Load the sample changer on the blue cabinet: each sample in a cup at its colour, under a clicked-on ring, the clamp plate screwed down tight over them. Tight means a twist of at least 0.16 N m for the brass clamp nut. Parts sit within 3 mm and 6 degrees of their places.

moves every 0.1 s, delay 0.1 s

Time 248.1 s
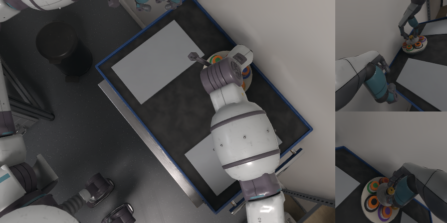C580 R548733326502600498565500576028t521534653i534582655m509583654e553672194 L488722373500600500400500493025t524473633i525410635m509446593e356695348

R502500500501459502500e516528482
R503501500501461502500t501499500
R502500500501462502500
R502501501500461501500e508546508 Le500500500
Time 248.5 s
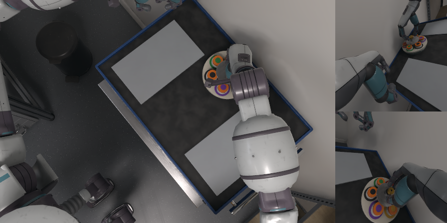C580 R548733326502600499512501599029t521534653i533582655m509583654e560683186 L488722373500600500400500493025t524473633i525410635m509446593e356695348

R501500502500460501500e504558521
R502502502499458501500e497564532
R502502501499461501500e490555539
R501502501499466501500
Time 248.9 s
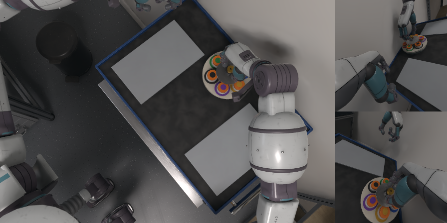C580 R549733326502600500462500593029t521533653i533582655m509583654e561704193 L488722373500600500400500492025t524473633i525410635m509446593e356695348

R499502500499477501500
R499500500499489501500
hold
hold
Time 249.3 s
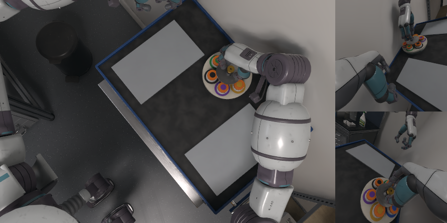C580 R549733326500600501433500574029t521533653i533582655m509583654e558713203 L488722373500600500400500493025t524473633i525410635m509446593e356694348

R500501500
hold
Rt500502500i500498500m500498500
R500501500499501500500t500505500i500495500m500495500
R501501500499503500500t500505500i500495500
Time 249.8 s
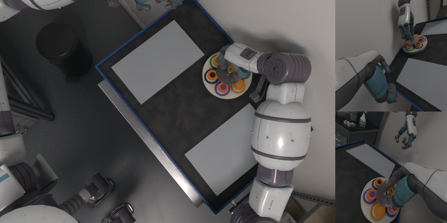C580 R549733326500600500433500574027t522534653i533582655m509582654e557713203 L488722373500600500400500493025t524473633i525410635m509446593e356695348

R501501500499504500500t500505500i500494500m500495500
R500500500500505500500t500504500i500495500m500495500
R500500500500507500500t500504500i500499500m500499500
R500500499500511500500t500504499i500498499m500499499
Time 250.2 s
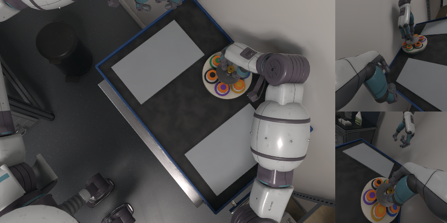C580 R549734326500600499437501578018t522538654i534577655m509577655e558712203 L488722373500600500400500493025t524473633i525410635m509446593e356695348

R500501499500519500500t501509497i499496498m499497498
R500501499501527500500t502514495i499492497m499494497e510494477
R499500499501535499500t502513496
R499500499501540499500m500494498
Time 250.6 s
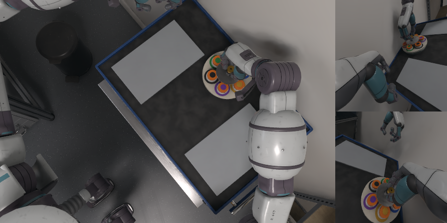C580 R549734326500600499465501594015t521540653i534576654m509576654e561711196 L488722373500600500400500493025t524473633i525410635m509446593e356695348

R499500500501543500500i498492498
R499500500501543500500
R499500500501543499500
R499500500500545499500
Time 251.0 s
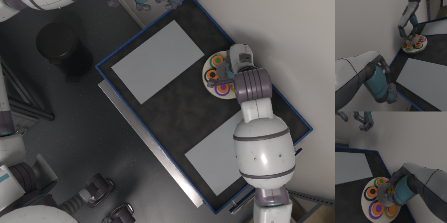C580 R548734326499600499525501597015t521541653i534576655m509576654e563705190 L488722373500600500400500493025t524473633i525410635m509446593e356694348

R499500500500547499500
R499500501500551499500e485480531
R499500501499554498500
R499500501499556498500e473482549
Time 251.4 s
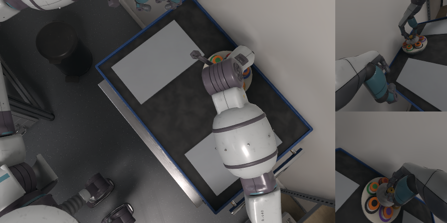C580 R548734326499600500581501559015t521540653i534576655m509576654e559698197 L488722373500600500400500493025t524473633i525410635m509446593e356695348

R499500502499556499500e467472550
R499500501498556499500e459456549
R499500501498556499500t504513497e451449549
R500499501498550498500e451457543
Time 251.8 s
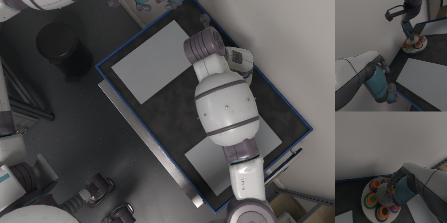C580 R548734326499600501599501483015t521540653i534576655m509576654e547687215 L488722373500600500400500493025t524473633i525410635m509446593e356695348

R500499501498539499500e458472536
R500499500499524499500e473485524
R500499500499511500500
hold
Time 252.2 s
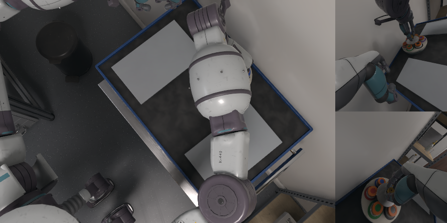C580 R548734327501600500579499439015t522540653i534576655m509576654e531674229 L488722373500600500400500493025t524473633i525410635m509446593e356695348

hold
Rt502512496m500495498
R499499500500498500500t501506498i499497499m500498499e498494500
R499499499500497500500t500499500i500501500m499500500e499492497
